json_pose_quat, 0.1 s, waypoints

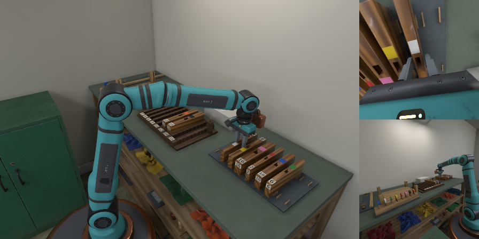R 714 -220 930, 0 0 -100, -5 100 0, 31. Base. Camera -12 -847 1610, 45 73 -51, 85 -53 -1
{"arm": {"position": [0.714, -0.220, 0.930], "rotation": [0.001, -0.027, 1.000, 0.000], "gripper": 0.031}, "base": [0.000, 0.000, 0.000]}

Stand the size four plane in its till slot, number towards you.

{"arm": {"position": [0.714, -0.220, 0.925], "rotation": [0.001, -0.032, 0.999, 0.000]}}
